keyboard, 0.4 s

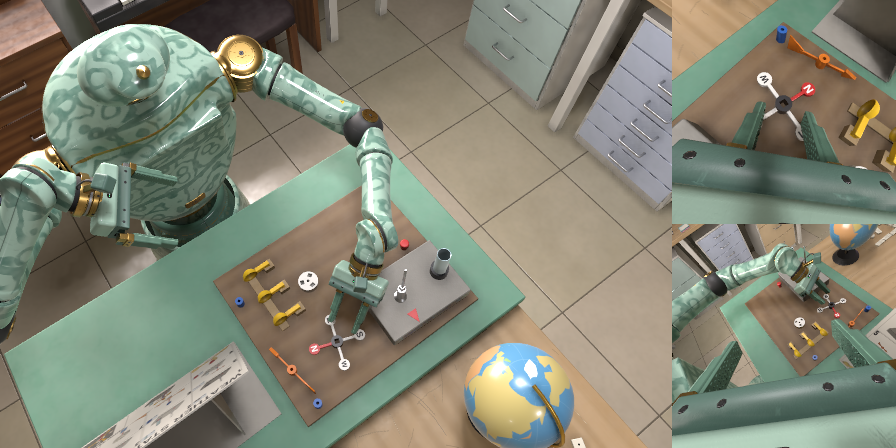R -318 814 445, 76 64 13, 13 4 -99, 110. L -25 1135 343, -33 69 -64, -88 1 47, 45. Camera 1201, -3 89 45, 100 4 0

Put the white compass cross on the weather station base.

L> a13 f27 s23 i1
